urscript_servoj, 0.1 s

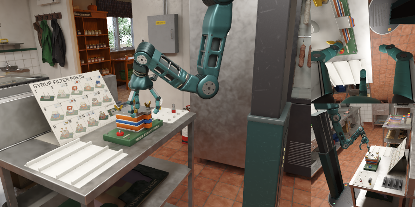R joints -45 3 126 -43 -113 -123, 335 154 143, 0 0 -100, -82 58 0, 98, tips 0 -65 152, 46 27 153, -46 27 153. Torso joints 831. Base. Camera -231 902 435, 53 -80 -27, -84 -54 -4
servoj([-0.7781, 0.0465, 2.2004, -0.7582, -1.9730, -2.1547])
rq_move(86)
set_thumb([0.000, -0.065, 0.152])
set_index([0.046, 0.027, 0.153])
set_middle([-0.046, 0.027, 0.153])
set_torso([0.831])
set_base([0.000, 0.000, 0.0000])

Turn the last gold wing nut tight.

servoj([-0.7485, 0.0976, 2.2405, -0.7867, -1.9822, -2.2598])
rq_move(83)
set_thumb([0.000, -0.066, 0.152])
set_middle([-0.047, 0.027, 0.153])
